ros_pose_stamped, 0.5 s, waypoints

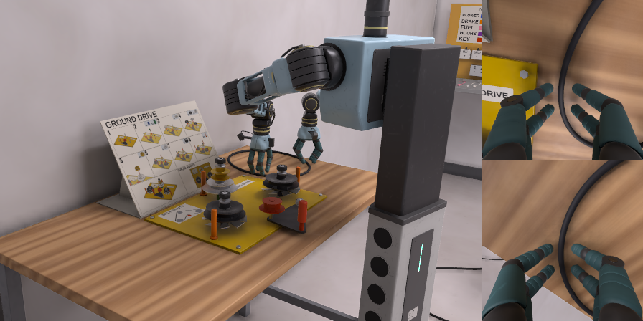R 479 -235 25, 0 0 -100, 51 86 0, 25, tips 19 -21 131, 19 21 131, -19 21 131, -19 -21 131. L 492 -2 24, 0 0 -100, 41 -91 0, 26, tips 18 21 131, 19 -21 131, -19 -21 131, -19 21 131. Base. Camera -795 1176 608, 73 -62 -30, -64 -77 2
right_pose: {position: {x: 0.4790, y: -0.2348, z: 0.0250}, orientation: {x: -0.264, y: -0.965, z: 0.001, w: 0.002}}
right_gripper: {position: 0.0252}
right_thumb: {thumb_x: 0.0188, thumb_y: -0.0208, thumb_z: 0.1307}
right_index: {index_x: 0.0186, index_y: 0.0206, index_z: 0.1309}
right_middle: {middle_x: -0.0186, middle_y: 0.0207, middle_z: 0.1310}
right_ring: {ring_x: -0.0186, ring_y: -0.0208, ring_z: 0.1310}
left_pose: {position: {x: 0.4924, y: -0.0019, z: 0.0244}, orientation: {x: 0.978, y: 0.210, z: 0.000, w: 0.002}}
left_gripper: {position: 0.0261}
left_thumb: {thumb_x: 0.0183, thumb_y: 0.0213, thumb_z: 0.1311}
left_index: {index_x: 0.0186, index_y: -0.0211, index_z: 0.1310}
left_middle: {middle_x: -0.0186, middle_y: -0.0208, middle_z: 0.1312}
left_ring: {ring_x: -0.0186, ring_y: 0.0209, ring_z: 0.1315}
base: {forward: 0.0000, left: 0.0000, turn_left: 0.000}

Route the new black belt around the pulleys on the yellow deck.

right_pose: {position: {x: 0.4793, y: -0.2351, z: 0.0149}, orientation: {x: -0.264, y: -0.965, z: 0.001, w: 0.000}}
right_gripper: {position: 0.0179}
right_thumb: {thumb_x: 0.0188, thumb_y: -0.0168, thumb_z: 0.1308}
right_index: {index_x: 0.0186, index_y: 0.0166, index_z: 0.1309}
right_middle: {middle_x: -0.0186, middle_y: 0.0157, middle_z: 0.1310}
right_ring: {ring_x: -0.0186, ring_y: -0.0158, ring_z: 0.1310}
left_pose: {position: {x: 0.4927, y: -0.0018, z: 0.0144}, orientation: {x: 0.978, y: 0.210, z: 0.002, w: 0.003}}
left_gripper: {position: 0.0170}
left_thumb: {thumb_x: 0.0183, thumb_y: 0.0163, thumb_z: 0.1311}
left_index: {index_x: 0.0186, index_y: -0.0160, index_z: 0.1310}
left_middle: {middle_x: -0.0186, middle_y: -0.0159, middle_z: 0.1312}
left_ring: {ring_x: -0.0186, ring_y: 0.0148, ring_z: 0.1314}
